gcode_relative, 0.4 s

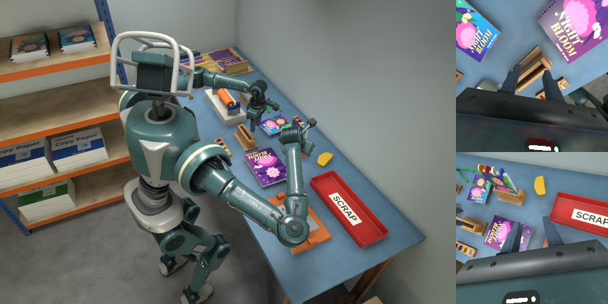R 460 -277 1058, 63 18 -76, 26 -97 -1, 40. L 495 23 946, 0 0 -100, -94 -35 0, 42. Base. Camera -298 -781 1898, 44 56 -71, 79 -61 0

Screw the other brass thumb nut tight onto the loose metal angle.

T2 G91 G1 X-4.3 Y100.5 Z19.3 A-0.2 B-0.3 C29.0 S42.4
